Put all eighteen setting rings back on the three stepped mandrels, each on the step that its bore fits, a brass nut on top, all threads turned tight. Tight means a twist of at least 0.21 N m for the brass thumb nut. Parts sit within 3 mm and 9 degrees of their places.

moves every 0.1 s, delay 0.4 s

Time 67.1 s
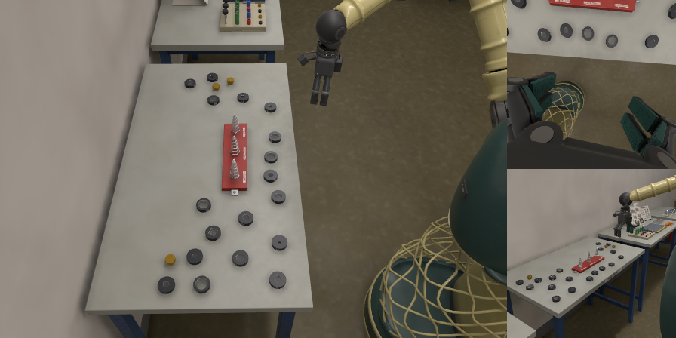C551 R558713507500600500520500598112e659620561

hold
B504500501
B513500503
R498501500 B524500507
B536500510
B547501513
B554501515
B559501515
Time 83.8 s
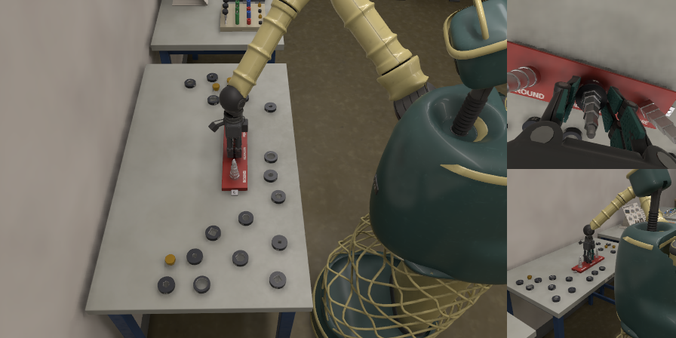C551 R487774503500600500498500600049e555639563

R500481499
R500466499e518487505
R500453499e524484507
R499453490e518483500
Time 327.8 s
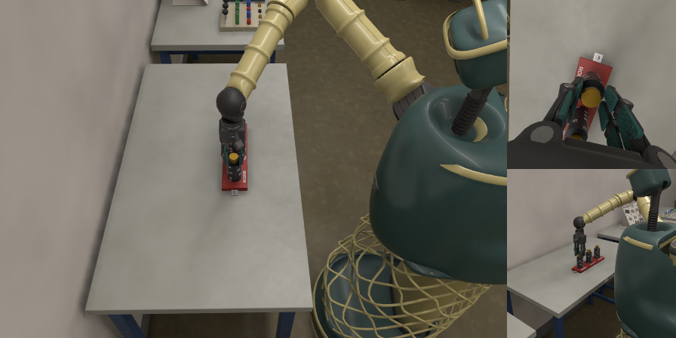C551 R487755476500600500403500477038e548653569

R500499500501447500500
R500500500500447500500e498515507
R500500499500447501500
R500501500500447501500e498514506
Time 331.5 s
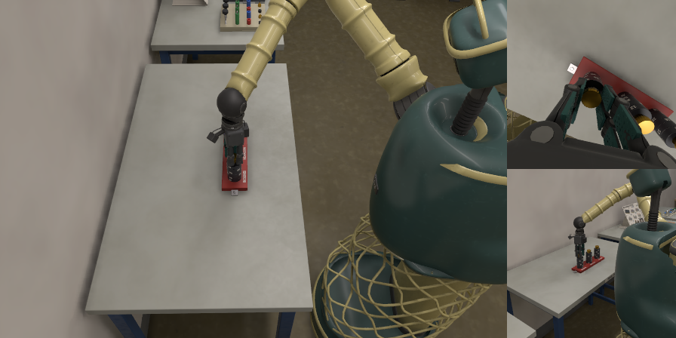C551 R487755476500600500495500600029e551635556

R501501498500555499500e504474464
R501501497501555499500e504475462
R501501497501555499500
R501501497500552499500e504478458
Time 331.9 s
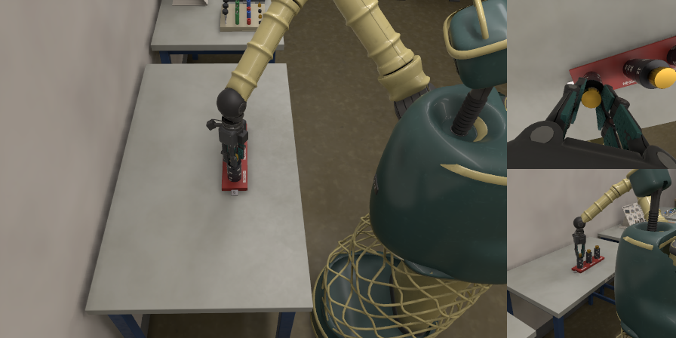C551 R487755476500600500571500571029e554624543

R501501497500533500500
hold
hold
hold
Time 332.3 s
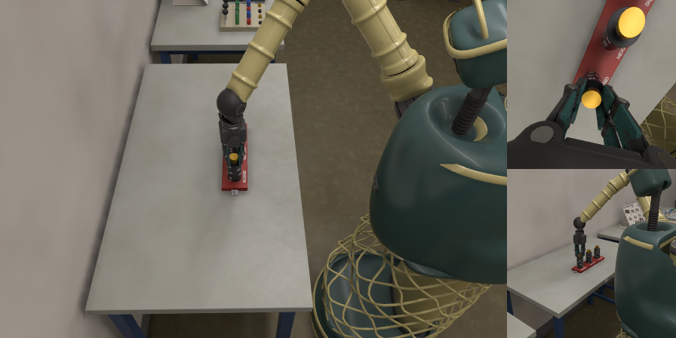C551 R487755476500600500600500498029e556613527

R500501496500499500510
R501501497500500500509
hold
hold
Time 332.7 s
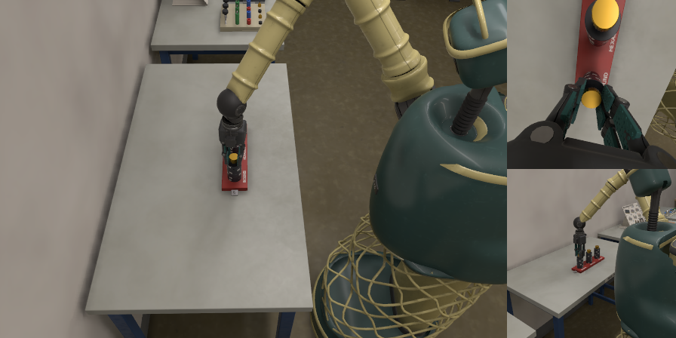C551 R487755476499600500599501487029e556612524

R500500500500487500500e498508515
R500500500500465500500
R499500501500449500500e494523541
R500499501500445500500
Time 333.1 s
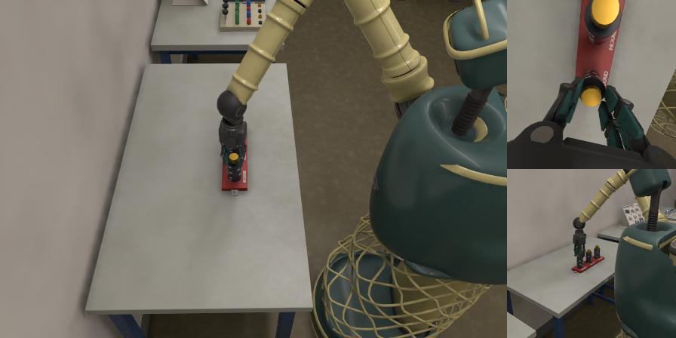C551 R487755475499600500599501487038e556612523

R500500500500444500500e493527540
R500500499500444500500
R499500500500445500500e495528533
R500500500500445500500e495528530
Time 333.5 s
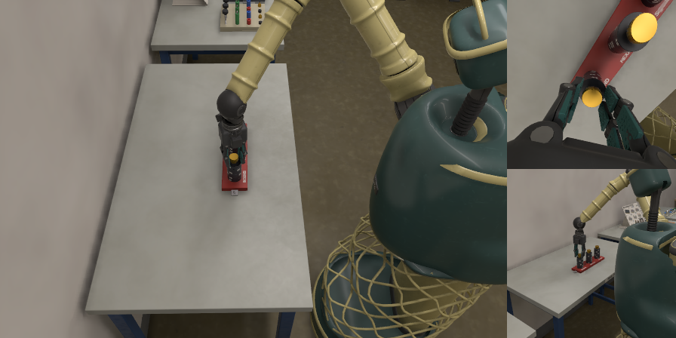C551 R487755476500600500587500550038e554620538

R500500500500445500500e495527527
R500500500500445501500e496525524
R500500500500445501500
R500500500500446500500e496523518
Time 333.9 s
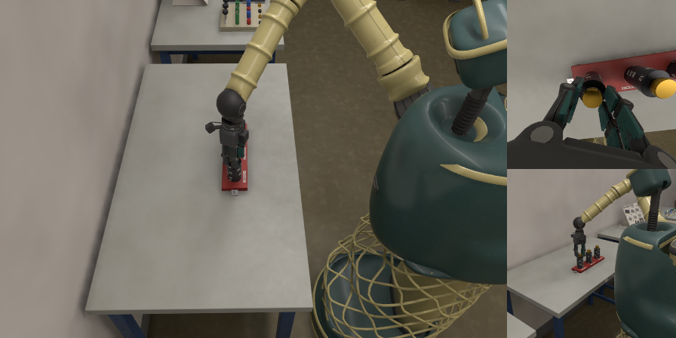C551 R487755475500600500521500598038e552632553

R500500500501447500500
R500500500500447500500e497521515
R500500500500447500500e497521515
R501500500500447500500e497520513
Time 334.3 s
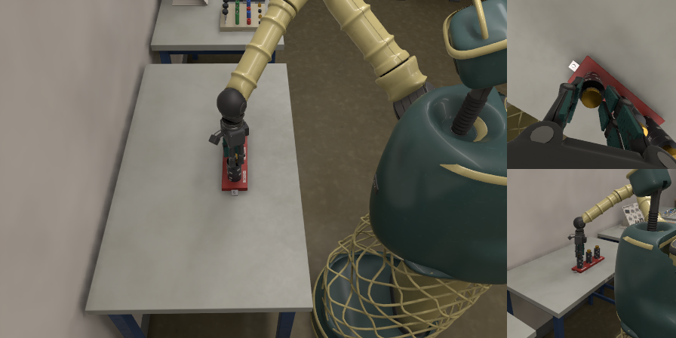C551 R487755475500600500443500582038e550642562

R500500500500447501500
R500500499500448501500e498517510
R500500499500447500500
R500500500500447500500e497517508
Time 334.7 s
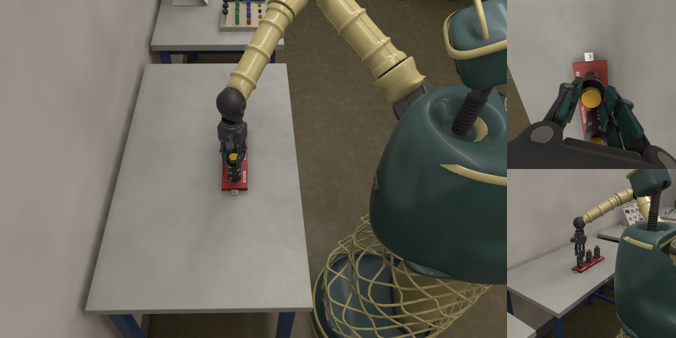C551 R487755476500600500401500516038e549651568

R500500500500447500500e498517509
R501500500500447501500
R500500500500447501500e498514506
R500500500501447500500
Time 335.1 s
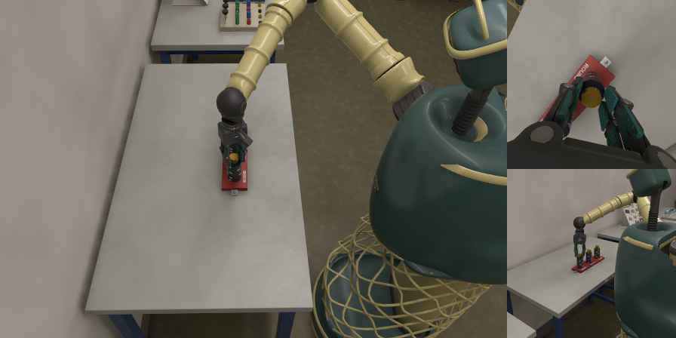C551 R487755476500600500419500441038e548658571

R500500500501447500500e498514506
R500500499500447500500
R500500500500448500500e499513506
R500500500500463500500
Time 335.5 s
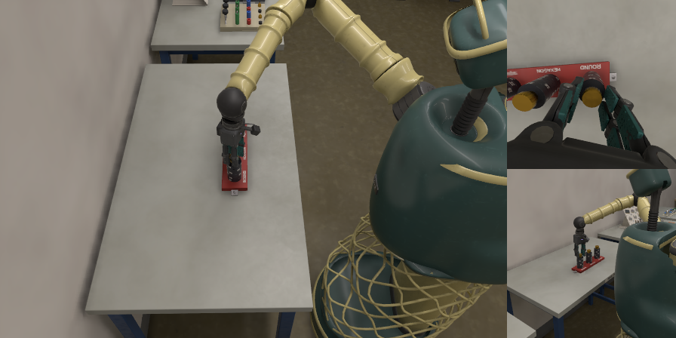C551 R487755476500600500486500401038e547663574

R500500499500484500500
hold
hold
R501500500500501500481
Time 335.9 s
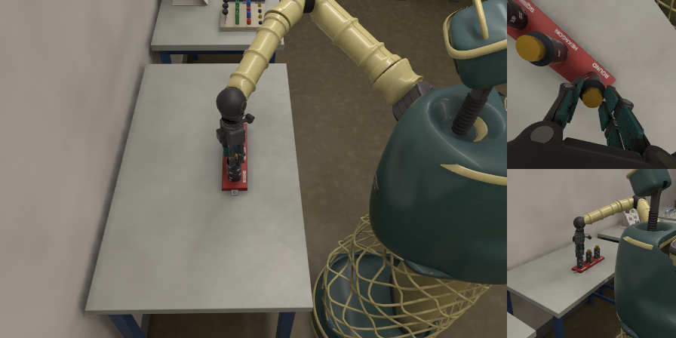C551 R487755476500600500553500415038e546669576

hold
R500500500
hold
hold
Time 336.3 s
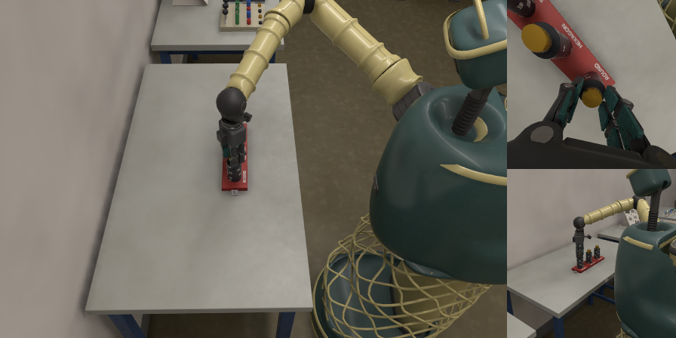C551 R487755475500600500556500417038e546669576

R499500500500516500500
R499500500500537500500e501493498
R499500500500550500500
R499500500500553500500e502489496
R499500500500554500500
